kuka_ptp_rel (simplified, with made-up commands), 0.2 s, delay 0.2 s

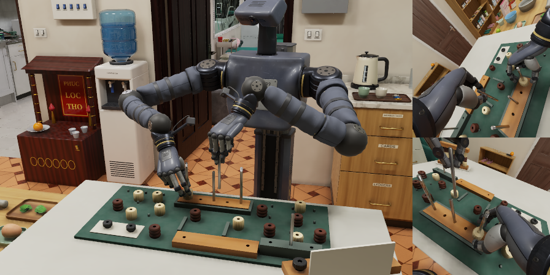R joints 68 50 -76 108 69 -48 45, 535 -96 62, -15 38 -91, 93 36 0, 40, tips 15 18 125, 24 73 126, 6 73 125, -10 42 58, -22 40 52. L joints 70 25 -56 109 48 -89 43, 552 23 185, 7 -4 -100, -91 42 -8, 0, tips 15 -37 124, 16 -55 125, 7 -45 63, -10 -43 56, -22 -41 51. Torso joints 678. Base. Camera 1493 432 630, -85 -40 -35, -43 90 -2

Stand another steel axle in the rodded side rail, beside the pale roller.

R: PTP_REL {A1 2.32, A2 2.16, A3 -0.01, A4 -0.13, A5 -2.05, A6 -4.93, A7 -0.82}
R: GRIP(48.8)
R: SET_index({index_x -1.0, index_y 0.3, index_z -1.0})
R: SET_ring({ring_x 0.0, ring_y 1.1, ring_z 2.7})
R: SET_little({little_x 0.3, little_y 0.4, little_z 1.1})
L: PTP_REL {A1 -0.59, A2 -3.74, A3 -2.29, A4 -0.98, A5 -3.49, A6 -1.51, A7 4.03}
L: GRIP(0.5)
